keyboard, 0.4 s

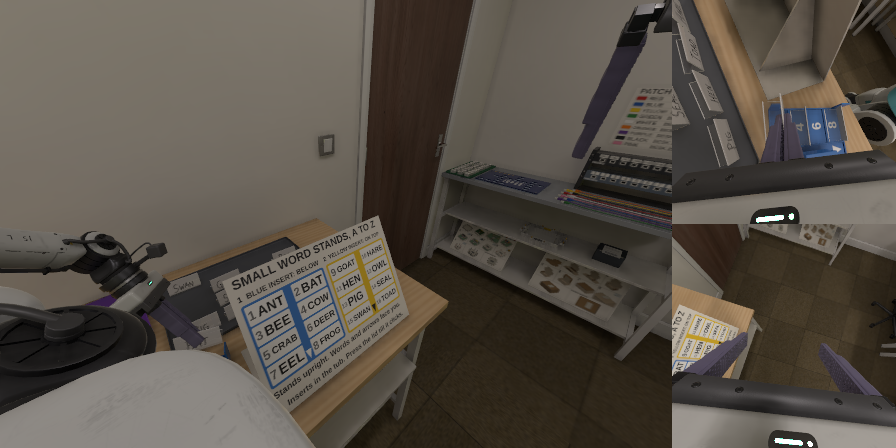R 348 65 259, 27 91 31, 75 0 -66, 128. L -304 484 345, 56 82 -9, 35 -34 -88, 2. Base. Camera 586, 0 50 87, 100 0 0

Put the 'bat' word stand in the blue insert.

L> d1 s21 k1 e1 l1 x2
